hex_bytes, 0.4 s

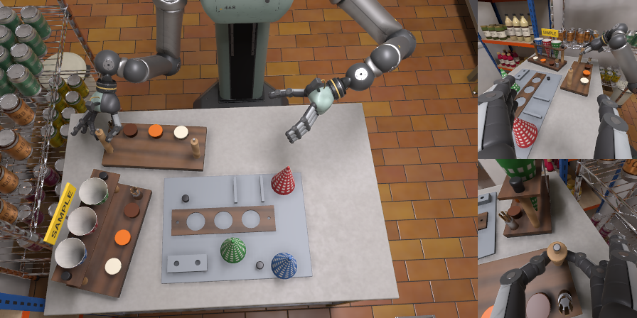R -427 1138 554, -17 67 -72, -97 0 23, 17, tips 0 -18 144, 23 86 142, 0 17 146, -23 78 145. L 131 995 554, -88 34 -33, -31 9 95, 126, tips 0 76 145, 23 -74 147, 0 -74 147, -23 -74 147. Base. Camera 1255, 0 92 39, 100 -1 0

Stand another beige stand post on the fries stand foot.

8237FF8377DF71C7E8FB7800800800800800800800800800800800800800800800800800800000800800800800800800800800800800800800800800800
